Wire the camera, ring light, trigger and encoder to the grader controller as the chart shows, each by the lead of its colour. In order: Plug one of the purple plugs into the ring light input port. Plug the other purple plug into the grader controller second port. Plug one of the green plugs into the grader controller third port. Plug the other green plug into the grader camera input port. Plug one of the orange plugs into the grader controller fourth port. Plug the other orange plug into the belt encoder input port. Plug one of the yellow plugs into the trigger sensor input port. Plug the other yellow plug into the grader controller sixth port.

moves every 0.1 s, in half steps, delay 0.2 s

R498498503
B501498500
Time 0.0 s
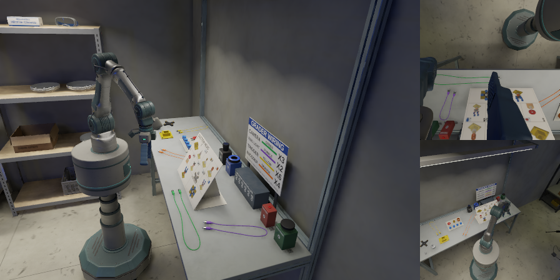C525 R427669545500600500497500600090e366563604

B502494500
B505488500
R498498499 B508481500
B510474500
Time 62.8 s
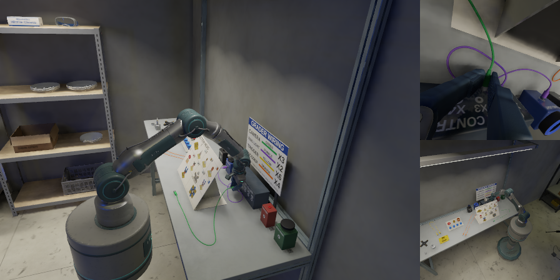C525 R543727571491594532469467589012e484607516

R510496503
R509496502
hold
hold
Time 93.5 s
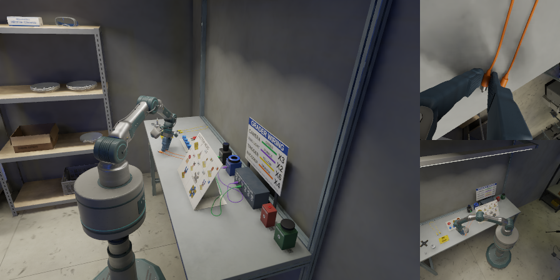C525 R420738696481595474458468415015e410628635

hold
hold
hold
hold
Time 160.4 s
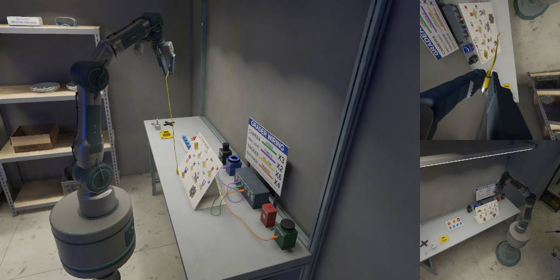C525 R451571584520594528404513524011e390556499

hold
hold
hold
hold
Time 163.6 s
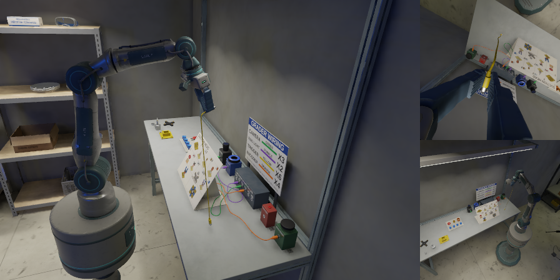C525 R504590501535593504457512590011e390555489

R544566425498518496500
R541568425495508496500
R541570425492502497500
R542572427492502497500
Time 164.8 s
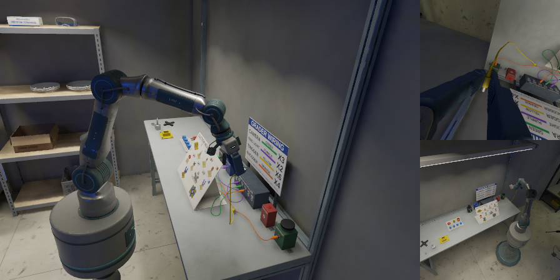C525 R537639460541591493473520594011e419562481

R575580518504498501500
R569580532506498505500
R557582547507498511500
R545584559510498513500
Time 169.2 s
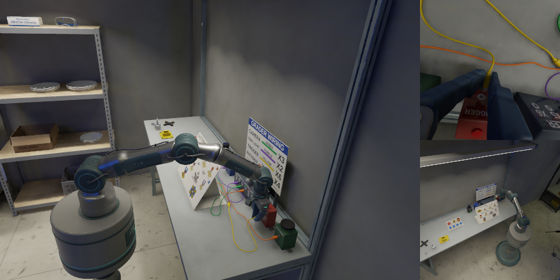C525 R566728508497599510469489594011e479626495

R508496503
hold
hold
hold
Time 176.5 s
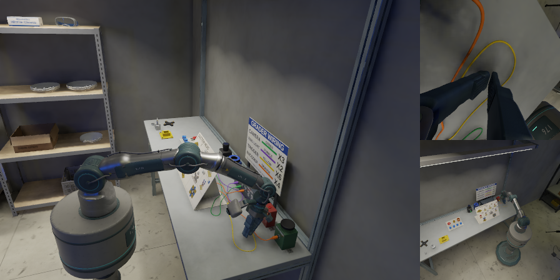C525 R551734484471594482420466450003e482636492

hold
hold
R494508498
R491516495
R490518497
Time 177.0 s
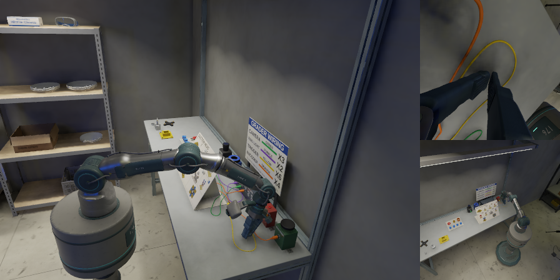C525 R550735484471594482420466450003e482636492

R491510495
R483504486
R471502472
R463502463
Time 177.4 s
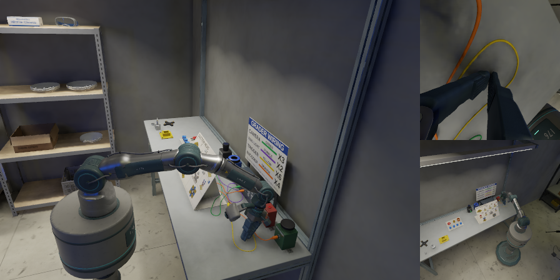C525 R549738483471594482420466450003e482636492

R462502460
R464502462499500502500
R464502462
R466502463
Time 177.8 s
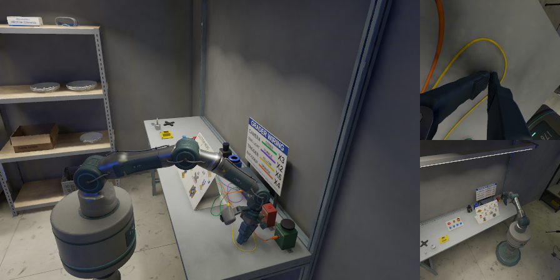C525 R543738477472594482420466450003e480629489

R463502463
R462502460
R462502460
R466502463
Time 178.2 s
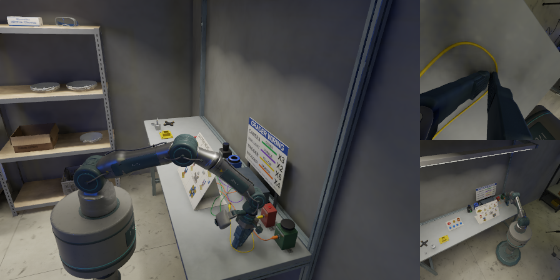C525 R537738470471594482420466450003e478623485

R466502463
R467502461
R467502461
R467502458
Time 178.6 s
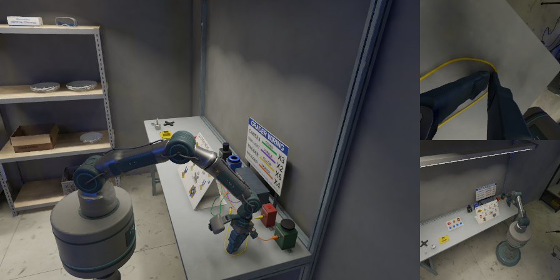C525 R531738463471594482420466450003e476618481

R468502462
R468502462
R467502461
R465502460
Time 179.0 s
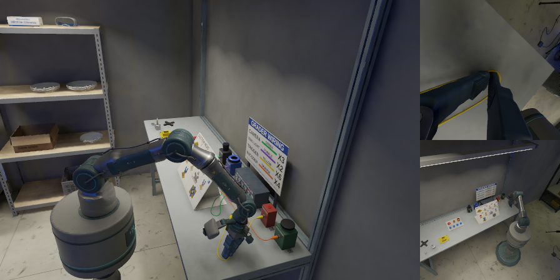C525 R525738456471594482420466450003e474614477

R468502462
R482496478
R500490497
R513470513
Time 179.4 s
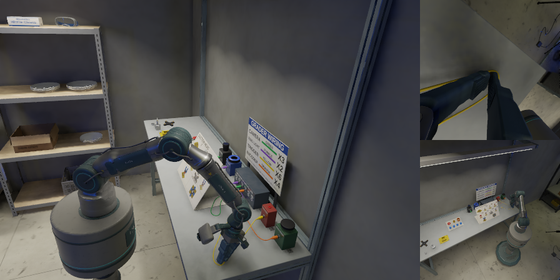C525 R520738449471594482420466450003e472611473

R519454518
R514462514
hold
hold
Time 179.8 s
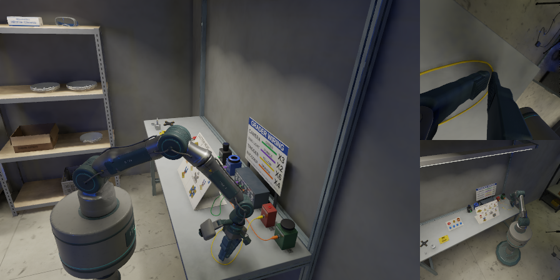C525 R522732451471594482420466450003e471609474

hold
hold
hold
hold
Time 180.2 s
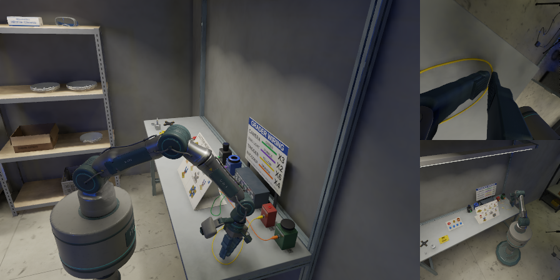C525 R523732451471594482421465450003e471608474

R498498503
hold
hold
hold
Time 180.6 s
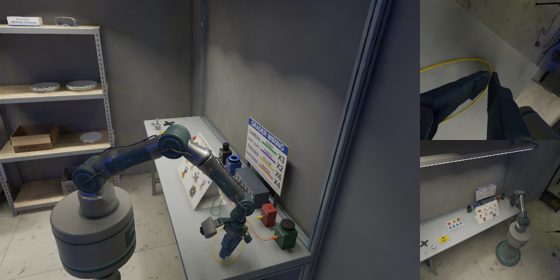C525 R523732452471594482421465450003e471608474

hold
hold
hold
hold
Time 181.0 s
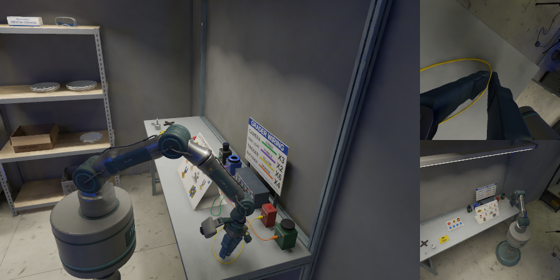C525 R523732452471594482421465450003e471608475

hold
hold
hold
hold
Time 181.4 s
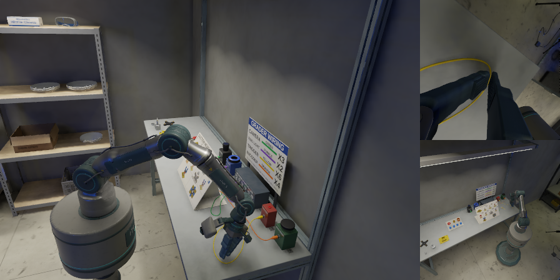C525 R523732452471594482421465450003e471608475

hold
hold
hold
hold
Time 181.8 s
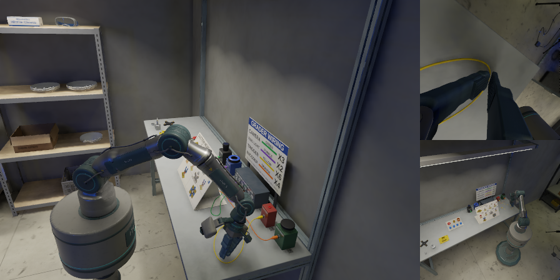C525 R523732452471594482421465450003e471608475

hold
hold
hold
hold
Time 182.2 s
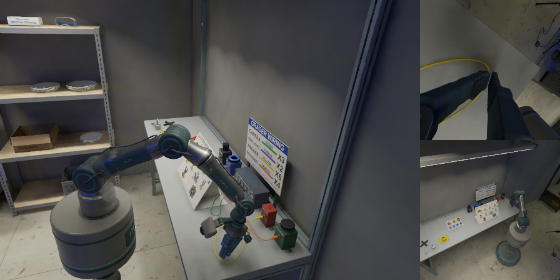C525 R523732452471594482421465450003e471608475

hold
hold
hold
hold
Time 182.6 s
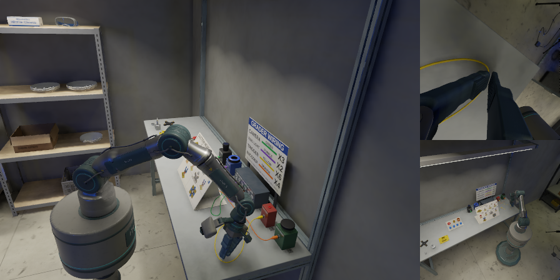C525 R523732452471594482421465450003e471608475

hold
hold
hold
hold
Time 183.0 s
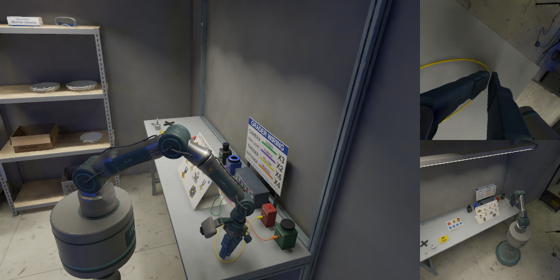C525 R523732452471594482421465450003e471608475

hold
hold
hold
hold
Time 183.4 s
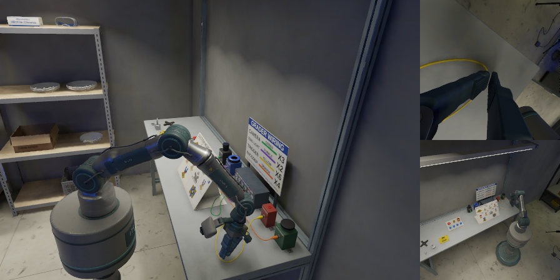C525 R523732452471594482421465450003e471608475

hold
hold
hold
hold
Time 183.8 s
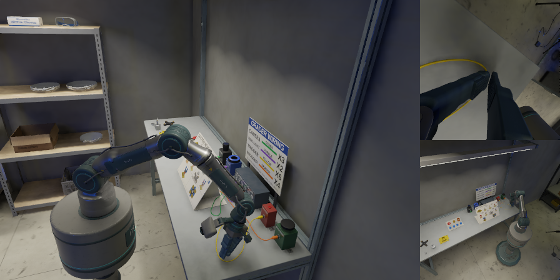C525 R523732452471594482421465450003e471608475

hold
hold
hold
hold
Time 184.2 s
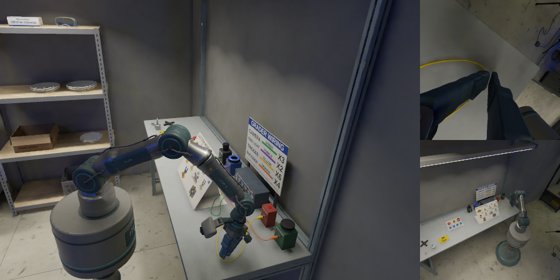C525 R523732452471594482421465450003e471608475

hold
hold
hold
hold
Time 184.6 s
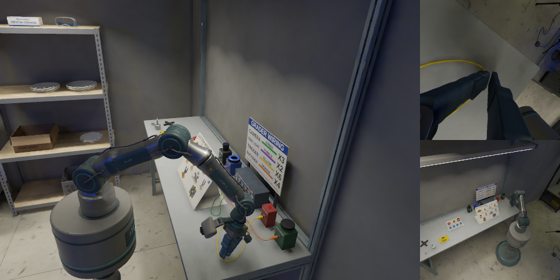C525 R523732452471594482421465450003e471608475

hold
hold
hold
hold
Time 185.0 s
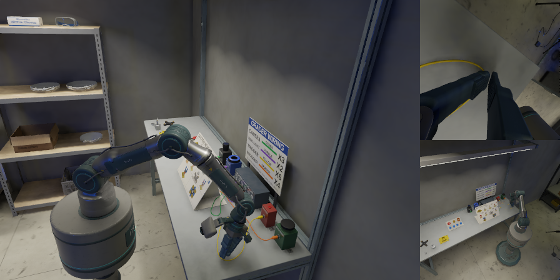C525 R523732452471594482421465450003e471608475

hold
hold
hold
hold
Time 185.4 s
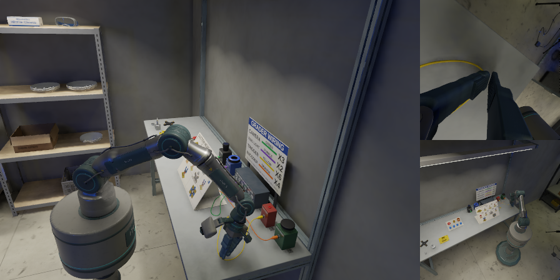C525 R523732452471594482421465450003e471608475

hold
hold
hold
hold
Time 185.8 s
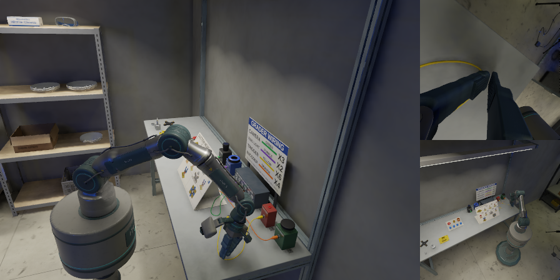C525 R523732452471594482421465450003e471608475

hold
hold
hold
hold
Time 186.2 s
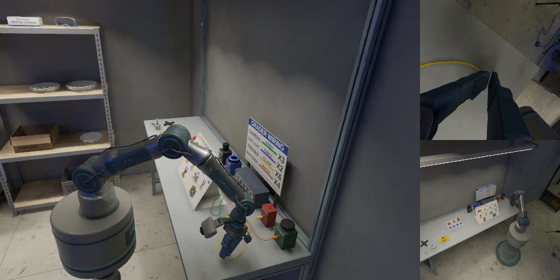C525 R523732452471594482421465450003e471608475

hold
hold
hold
hold
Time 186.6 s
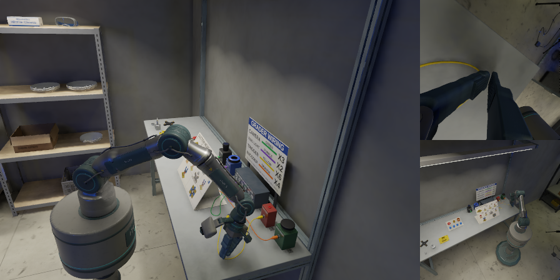C525 R523732452471594482421465450003e471608475

hold
hold
hold
hold
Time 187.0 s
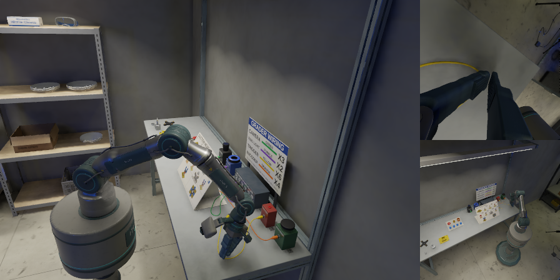C525 R523732452471594482421465450003e471608475

hold
hold
hold
hold
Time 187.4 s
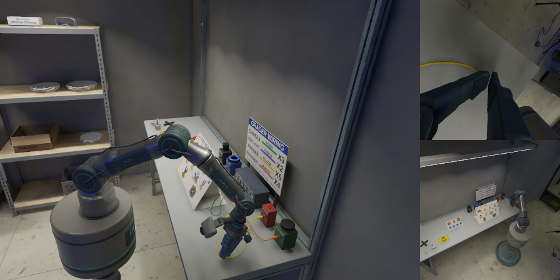C525 R523732452471594482421465450003e471608475

hold
hold
hold
hold
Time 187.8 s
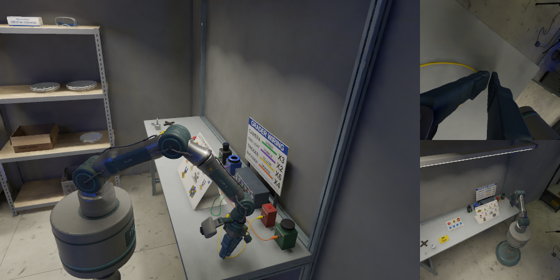C525 R523732452471594482421465450003e471608475

hold
hold
hold
hold
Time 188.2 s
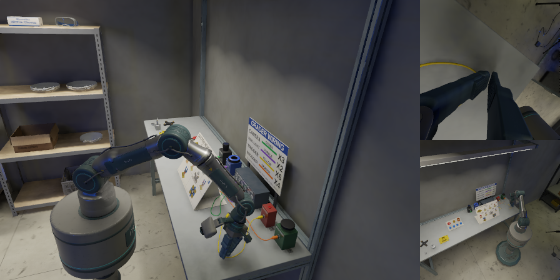C525 R523732452471594482421465450003e471608475

hold
hold
hold
hold
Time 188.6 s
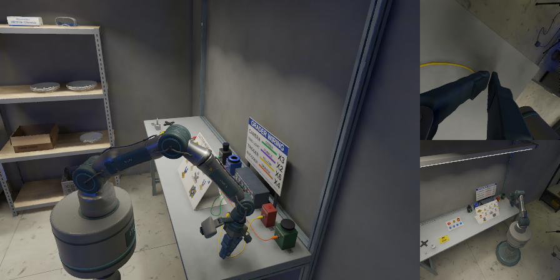C525 R523732452471594482421465450003e471608475

hold
hold
hold
hold
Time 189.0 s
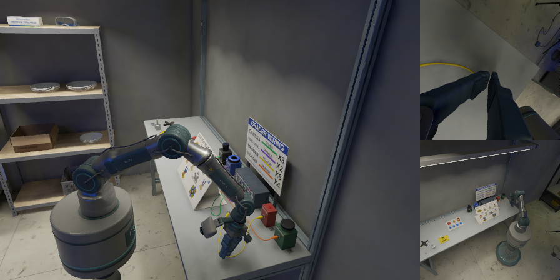C525 R523732452471594482421465450003e471608475

hold
hold
hold
hold
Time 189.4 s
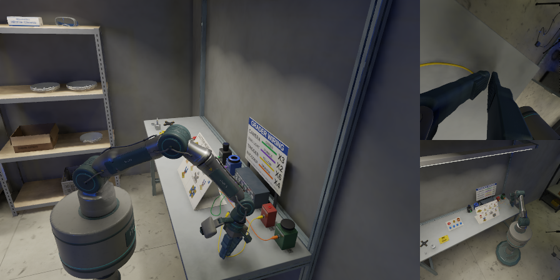C525 R523732452471594482421465450003e471608475

hold
hold
hold
hold
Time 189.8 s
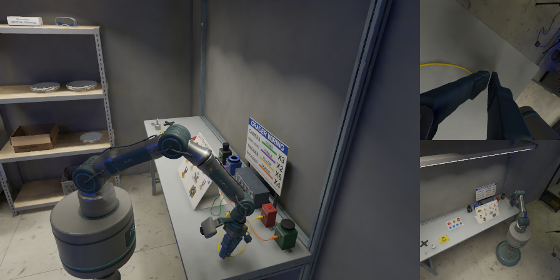C525 R523732452471594482421465450003e471608475

hold
hold
hold
R499480504500504497518
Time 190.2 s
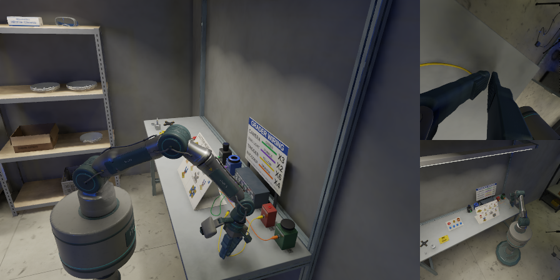C525 R523732452471594482421465450003e471608475

R501464508502510494500
R504460521503516490500
R507470536503524487500
R513480561504528485500
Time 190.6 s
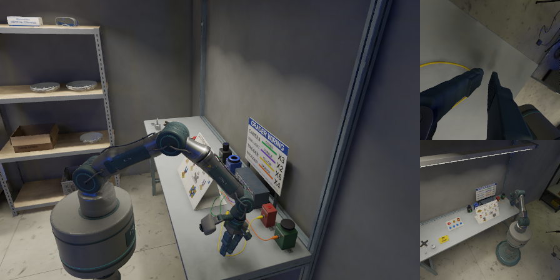C525 R523728453473595484417468454021e470606475

R518486578506532487500
R521490590507534491500
R521492593509536492500
R520494594509536495500
